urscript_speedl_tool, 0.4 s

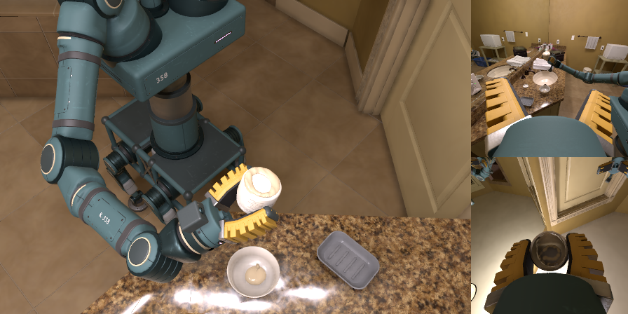R 41 535 304, 80 -54 27, -32 1 95, 49. L 307 419 741, -55 7 -83, -83 11 55, 87. Camera 890, 1 82 57, 100 -2 0

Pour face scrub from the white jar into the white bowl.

speedl(in_tool([0.108, 0.001, -0.070, 0.00, 0.00, 0.00]), a=5) # right
rq_move(139) # right
speedl(in_tool([0.000, 0.000, 0.000, 0.00, 0.00, 0.00]), a=5) # left
rq_move(1) # left
